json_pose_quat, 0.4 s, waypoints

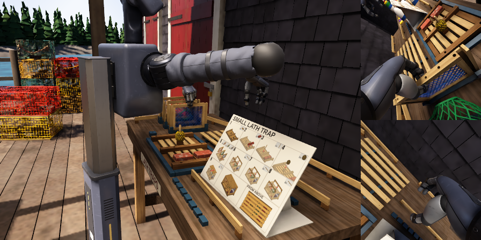R 490 -251 311, -2 0 -100, 100 1 -2, 59, tips 15 10 124, 24 84 125, 6 84 125, -10 41 66, -22 39 59. L 566 327 184, 14 -5 -99, 25 97 -1, 13, tips 15 -32 125, 23 -60 125, 6 -60 126, -10 -40 59, -21 -40 53. Base. Camera -408 -1009 545, 54 80 -27, 83 -56 2
{"right": {"position": [0.490, -0.251, 0.311], "rotation": [0.007, -0.705, -0.709, 0.006], "gripper": 0.059, "thumb": [0.015, 0.010, 0.124], "index": [0.024, 0.084, 0.125], "middle": [0.006, 0.084, 0.125], "ring": [-0.010, 0.041, 0.066], "little": [-0.022, 0.039, 0.059]}, "left": {"position": [0.566, 0.327, 0.184], "rotation": [0.074, 0.125, 0.989, -0.014], "gripper": 0.013, "thumb": [0.015, -0.032, 0.125], "index": [0.023, -0.060, 0.125], "middle": [0.006, -0.060, 0.126], "ring": [-0.010, -0.040, 0.059], "little": [-0.021, -0.040, 0.053]}, "base": [0.000, 0.000, 0.000]}

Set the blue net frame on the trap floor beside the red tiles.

{"right": {"gripper": 0.060, "little": [-0.021, 0.039, 0.060]}, "left": {"position": [0.553, 0.310, 0.239], "rotation": [0.075, 0.124, 0.989, -0.014], "gripper": 0.000, "thumb": [0.017, -0.053, 0.118], "index": [0.022, -0.052, 0.122], "middle": [0.005, -0.048, 0.121], "ring": [-0.010, -0.041, 0.057], "little": [-0.021, -0.041, 0.052]}}
